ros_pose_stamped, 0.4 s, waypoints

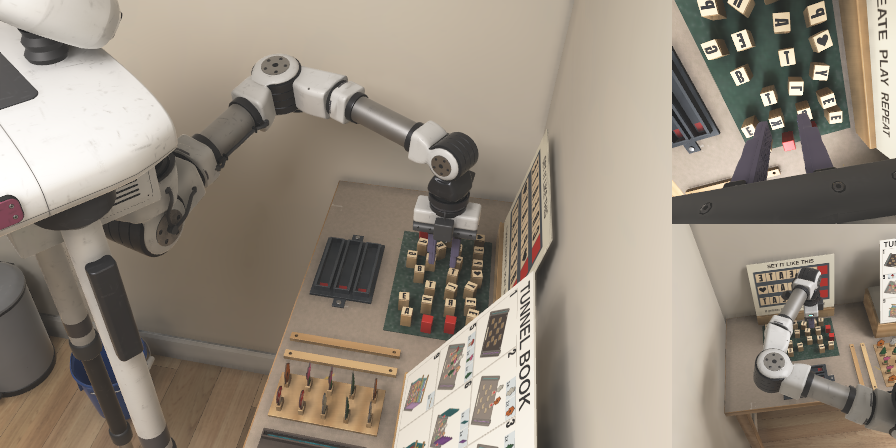R 681 -256 116, 1 -3 -100, 57 -82 3, 28. Base. Camera -41 -838 966, 48 59 -65, 78 -63 0
pose: {position: {x: 0.6813, y: -0.2563, z: 0.1165}, orientation: {x: 0.954, y: 0.298, z: 0.000, w: 0.014}}
gripper: {position: 0.0279}
base: {forward: 0.0000, left: 0.0000, turn_left: 0.000}

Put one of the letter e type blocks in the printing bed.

pose: {position: {x: 0.7080, y: -0.3146, z: 0.0632}, orientation: {x: 0.936, y: 0.351, z: 0.004, w: 0.019}}
base: {forward: -0.0002, left: -0.0001, turn_left: 0.000}
